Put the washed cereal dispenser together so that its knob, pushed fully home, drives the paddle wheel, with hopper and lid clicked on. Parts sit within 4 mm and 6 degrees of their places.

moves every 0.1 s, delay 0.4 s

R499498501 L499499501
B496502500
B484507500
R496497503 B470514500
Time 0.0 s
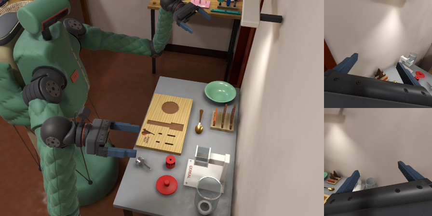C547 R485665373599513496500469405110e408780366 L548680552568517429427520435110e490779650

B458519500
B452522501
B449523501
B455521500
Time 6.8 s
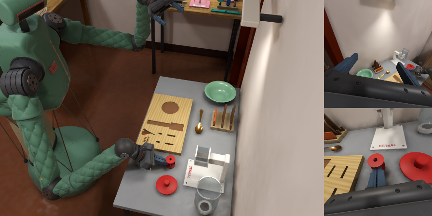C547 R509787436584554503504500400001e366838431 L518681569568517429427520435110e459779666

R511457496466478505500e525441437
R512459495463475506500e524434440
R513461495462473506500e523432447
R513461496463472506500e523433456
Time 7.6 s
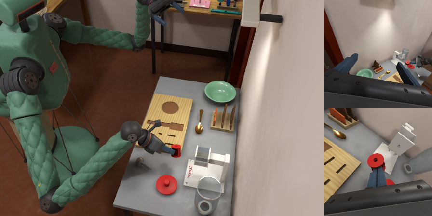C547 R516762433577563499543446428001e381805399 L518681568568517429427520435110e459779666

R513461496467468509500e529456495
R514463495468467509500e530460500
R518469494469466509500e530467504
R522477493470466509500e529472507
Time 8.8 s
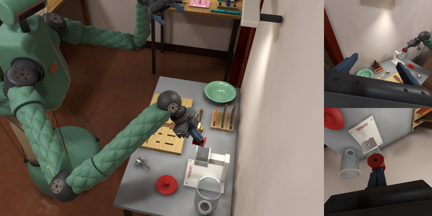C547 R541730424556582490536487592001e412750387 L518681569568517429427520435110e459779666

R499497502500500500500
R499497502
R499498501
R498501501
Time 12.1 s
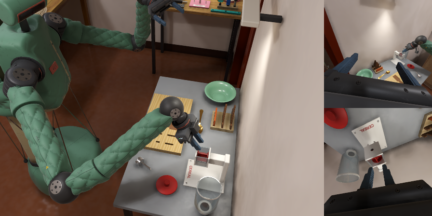C547 R539739424554583486541489591037e408753386 L518681569568517429427520435110e459779666

R464514512522540486500e485531504
R465514511522538486500
R465513511522538485500
R464513511523538483500e487538512
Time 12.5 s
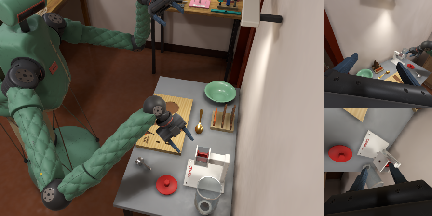C547 R525745428557579478577458547062e400763384 L517681569568517429427520435110e459779666

R464513511523538482500e489543517
R466513510522536482500e488538515
R468513510522535482500e485523507
R468512510522534482500e481506496
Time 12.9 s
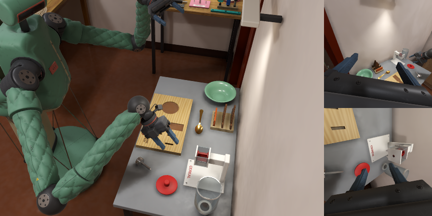C547 R510751433559575470575436485062e392775385 L517681569568517429427520435110e459779666

R468512510522534481500e479498490
R468513509522533479500e478496490
R470513509522532479500e479491488
R470514509523532478500e480492489
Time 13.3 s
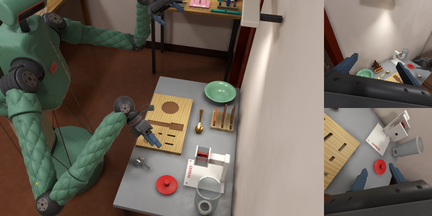C547 R495757437561570463533435432062e384789389 L518681569568517429427520435110e459779666

R471515509523531477500e482493491
R477520506519526480500e482490490
R486527500514520485500e482484488
R492527497509512491500e483480487
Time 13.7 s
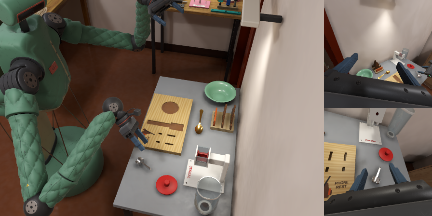C547 R482763441561565455478459411062e374786384 L517681568568517429427520435110e459779666

R494522497504505496500e487477486
R495513498e493481490
R497504500
hold
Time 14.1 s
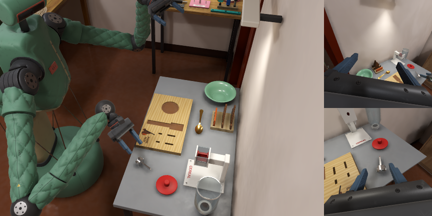C547 R473772443561561449439495421062e365780379 L517680569568517429427520435110e459779666

hold
R500499500500500500492
R503506497500499500500
R506512495
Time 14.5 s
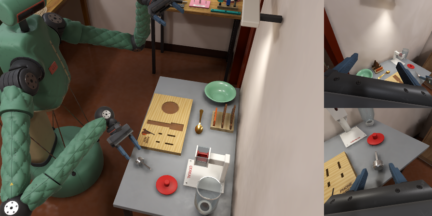C547 R472779442561560448435500424062e361772374 L517681569568517429427520435110e459779666

R508515493
R509514493500499500500
R509512493
R507508495
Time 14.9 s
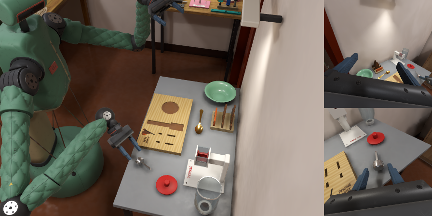C547 R473781440561560449436500423054e360772374 L518681569568517429427520435110e459779666

R504503498
hold
hold
R499498500500500500460
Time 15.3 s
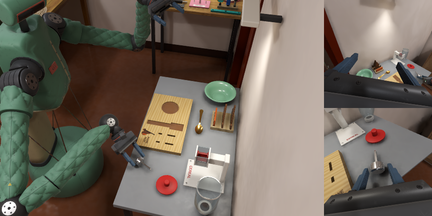C547 R477787437562561449437500423054e358773374 L518681568568517429427520435110e459779666

R499498500500500500460
R499498501500500500460
R499498501500500500460
R499498501500500500490
R499498501500500500490
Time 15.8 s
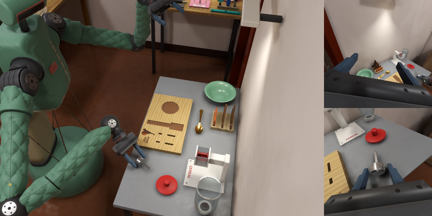C547 R478788437562561450437500423054e358773374 L517681569568517429427520435110e459779666

R499498501500500500490
hold
hold
hold
hold
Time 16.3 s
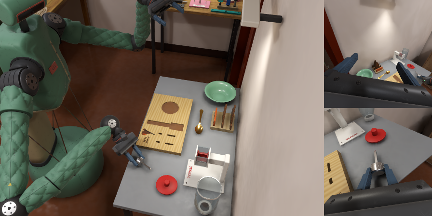C547 R478788437561561450437500423036e358773374 L518681569568517429427520435110e459779666

R499488501
R502476500500499499500
R513468498502495498500
R525466496505491498500
R538464493508486497500
R547464492509482495500
R551465491510481494500
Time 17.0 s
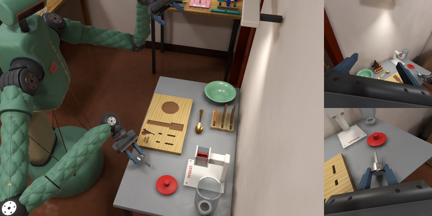C547 R479782437562561451438501422036e359772374 L518681569568517429427520435110e459779666

R551465492510481494500
R547470492508483495500e516502504
R540477493506487496500
R532485495504492497500
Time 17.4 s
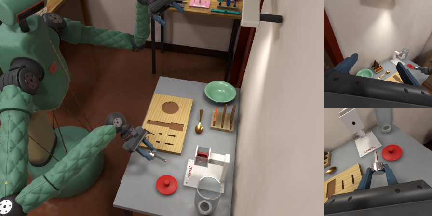C547 R496768433573562472455513411036e360765372 L518681568568517429427520435110e459779666

R522493497
R511497498
hold
R499498501
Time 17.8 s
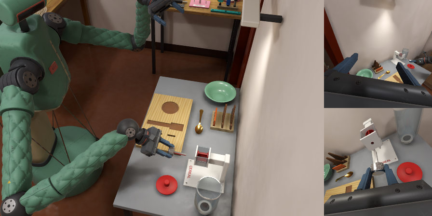C547 R515758429580559495476525406036e366765373 L518681568568517429427520435110e459779666

hold
hold
hold
hold
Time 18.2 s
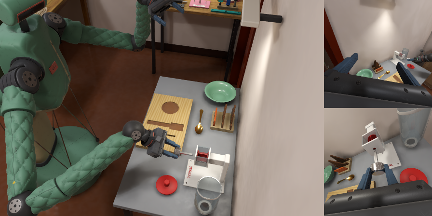C547 R519757429581559497478526406036e370767374 L518681568568517429427520435110e459779666

R499499501
hold
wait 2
R501498500
R503498499
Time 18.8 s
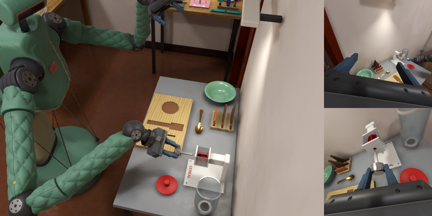C547 R519757429581559497478526406036e370767375 L518681569568517429427520435110e459779666

R506498499
R508498499500499500500
R509498499
R508497498
R509498498
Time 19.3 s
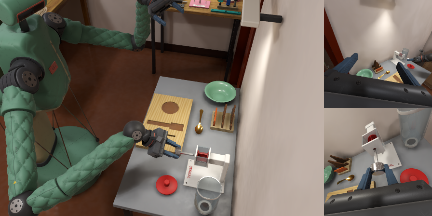C547 R520757428581559497478526406036e371768375 L517681569568517429427520435110e459779666

R509498499
R511498498
R512498498
R513498498
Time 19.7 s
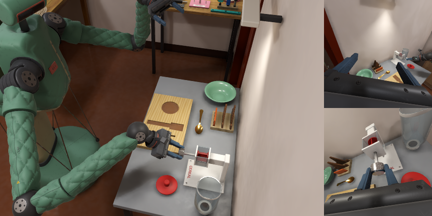C547 R524757427581559498479526406036e374769376 L517681568568517429427520435110e459779666

R513499498
R513498498
R513498498
R508498499
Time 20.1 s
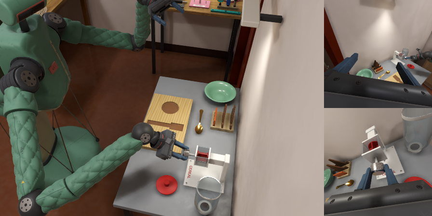C547 R529757426581559498479526406036e378771378 L518681569568517429427520435110e459779666

hold
hold
hold
R500498500
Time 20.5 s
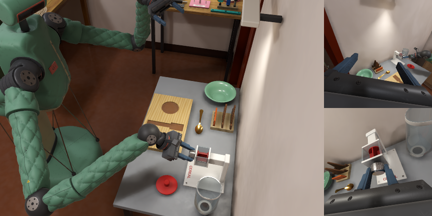C547 R535757425581559498479526406036e383773381 L518681569568517429427520435110e459779666

R499498500500500500517
hold
R499498501
hold
hold
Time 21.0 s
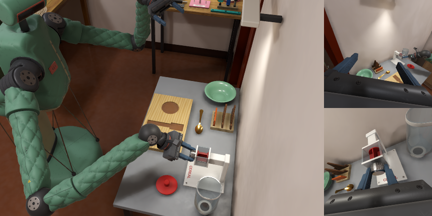C547 R535757425581559498479526406036e384773381 L518681569568517429427520435110e459779666

hold
hold
hold
R498497501
hold
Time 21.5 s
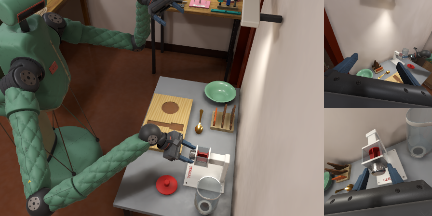C547 R535757425581559498479526406053e384773381 L518681569568517429427520435110e459779666

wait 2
R490492501
R482486500
R478481494499501499500
R480481485496502499540
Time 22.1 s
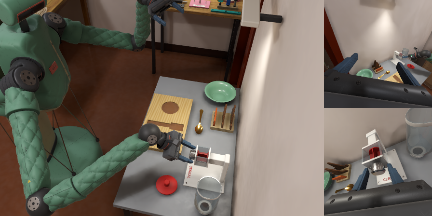C547 R535757425581559498479526406053e383773381 L518681569568517429427520435110e459779666

R488484470493504499540
R497487455490506499540
R502490445487508498540
R503490441486508498534
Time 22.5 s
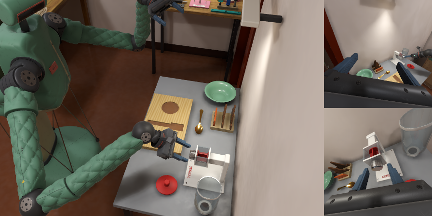C547 R528752423581558496478525406053e379770378 L517681568568517429427520435110e459779666

R507493447488507499500e500492497
R511498459491506499500
R514503475
R513506489498501500500
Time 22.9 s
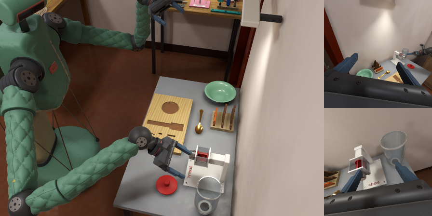C547 R527747404581555480470511405105e373762374 L518681569568517429427520435110e459779666

R508503496
hold
hold
R498498501
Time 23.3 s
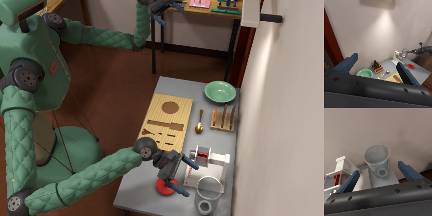C547 R532748388580552469464501407110e373760373 L518681569568517429427520435110e459779666

R500499500
R506503498
R513507496
R521512494
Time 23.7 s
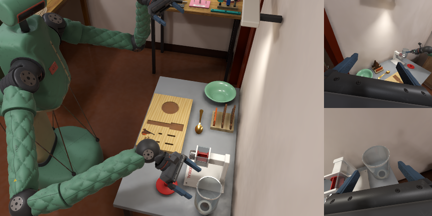C547 R534749387580552469464500407110e374761373 L517681568568517429427520435110e459779666

R526515492
R524514492499501499500
R518510494
R513506496
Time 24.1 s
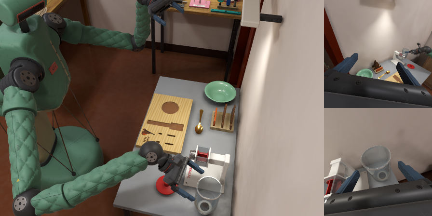C547 R538751386580552469464500407110e377763375 L518681569568517429427520435110e459779666

R510504497
R506502498
hold
hold
